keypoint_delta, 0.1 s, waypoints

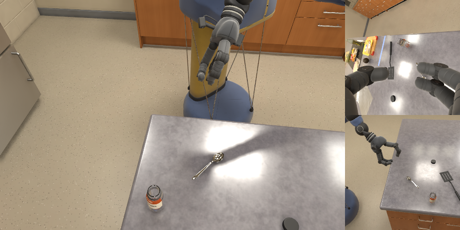R 85 486 542, -37 62 -69, -10 71 69, 47, tips 0 -36 160, 15 34 160, -15 34 160. Camera 758, -2 76 65, 100 2 0

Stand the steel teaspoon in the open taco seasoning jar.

R500514487495510505530518508t500500499i500500501m500500501
